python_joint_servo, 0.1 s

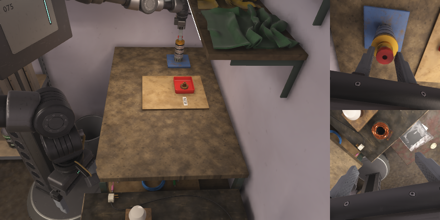R joints 102 41 -116 97 -71 7 145, 538 -333 285, 0 0 -100, 0 -100 0, 110. L joints 52 48 38 19 49 -82 95, 378 817 187, 0 0 -100, 36 -93 0, 40. Torso joints 944. Base. Camera 880 -578 929, -28 68 -68, 91 42 4
right.servo_j([1.782, 0.708, -2.023, 1.685, -1.242, 0.124, 2.531])
right.gripper.move(0.110)
left.servo_j([0.900, 0.839, 0.658, 0.332, 0.847, -1.425, 1.657])
left.gripper.move(0.040)
torso.move(0.944)
base.move(0.000, 0.000, 0.000)

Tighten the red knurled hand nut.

left.servo_j([0.899, 0.840, 0.655, 0.333, 0.845, -1.428, 1.650])
left.gripper.move(0.000)
